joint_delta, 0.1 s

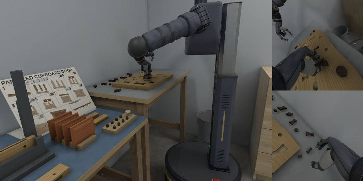R joints 83 88 -94 121 59 -51 44, 470 -385 973, 0 0 -100, 100 0 0, 50, tips 15 14 124, 23 80 125, 6 79 125, -10 40 66, -21 39 60. L joints 66 37 -87 110 93 -53 -40, 384 9 898, -2 -6 -100, 25 97 -6, 11, tips 15 -33 124, 24 -58 125, 7 -58 125, -11 -42 56, -22 -42 51. Torso joints 724. Base. Camera 92 1173 1133, 30 -91 -27, -95 -30 -5

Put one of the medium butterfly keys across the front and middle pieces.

Rt500501500i500500500m500500500r500500501l500500500 L494498498496496504496489t501488496i499506498m499505498r500500500l501501501 B500500500
